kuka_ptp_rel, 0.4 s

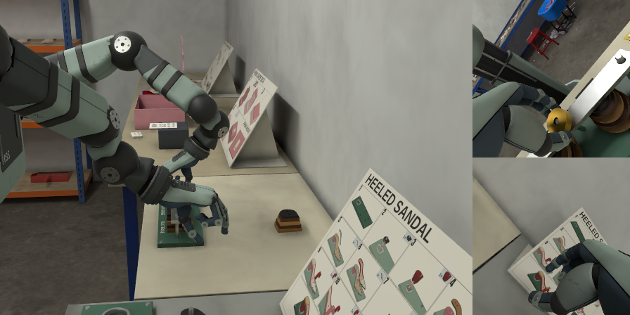R joints 145 43 26 132 34 38 -22, 509 -232 161, 33 -1 -95, 95 0 33, 20, tips 12 17 104, 13 62 105, 5 36 62, -9 34 56. L joints 115 0 30 71 67 -74 138, 453 161 78, 1 0 -100, 100 -3 1, 25, tips 13 -20 104, 20 -59 105, 5 -57 105, -8 -34 51. Torso joints 688. Base. Camera 451 -1028 553, 12 94 -31, 99 -12 1

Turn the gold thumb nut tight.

R: PTP_REL {A1 -0.11, A2 -0.19, A3 0.10, A4 -0.11, A5 0.05, A6 -0.05, A7 0.15}
R: GRIP(19.8)
L: PTP_REL {A1 8.47, A2 -12.41, A3 -6.61, A4 14.18, A5 -10.84, A6 13.89, A7 -23.95}
L: GRIP(10.6)
L: SET_thumb({thumb_x -1.0, thumb_y 0.0, thumb_z 0.5})
L: SET_index({index_x 0.0, index_y 0.7, index_z -0.2})
L: SET_middle({middle_x 0.2, middle_y 0.4, middle_z 0.1})
L: SET_ring({ring_x 0.0, ring_y -1.0, ring_z -2.7})
